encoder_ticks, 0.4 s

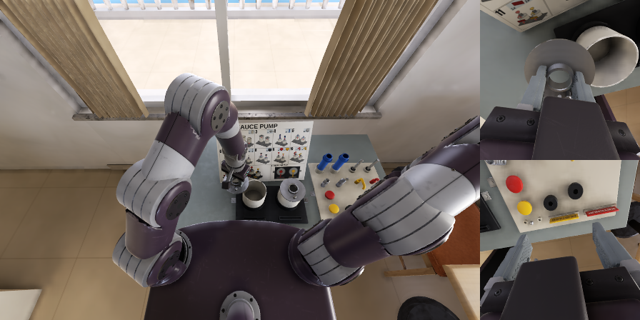R joints 58 23 32 88 0 37 -57, 274 -529 213, 0 0 -100, 0 -100 0, 94. L joints -31 34 14 116 0 16 1, 351 16 159, 0 0 -100, -50 -86 0, 41. Torso joints 809. Base. Head 0 58. Camera 11 -2 862, 53 0 -85, 0 -100 0
2706,2306,2415,3053,2046,2468,1395,94,1698,2437,2213,3365,2045,2228,2057,41,809,0,0,2048,2049,2709

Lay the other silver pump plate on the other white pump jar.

2706,2307,2414,3052,2047,2468,1394,94,1608,2465,2208,3326,2044,2245,2147,31,809,0,0,2048,2049,2709
